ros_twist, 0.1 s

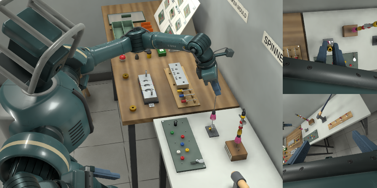R 276 -361 384, 68 35 -65, 9 -91 -40, 110. L 591 240 211, 39 -4 -92, -10 -99 0, 15. Base. Camera 366 -790 1044, -4 77 -64, 100 3 -3

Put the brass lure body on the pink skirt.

right_twist: {linear: {x: 0.000, y: 0.000, z: 0.000}, angular: {x: 0.00, y: 0.00, z: 0.00}}
right_gripper: {position: 0.110}
left_twist: {linear: {x: 0.000, y: 0.000, z: -0.173}, angular: {x: 0.00, y: 0.00, z: 0.00}}
left_gripper: {position: 0.000}
cmd_vel: {linear: {x: 0.000, y: 0.000}, angular: {z: 0.00}}
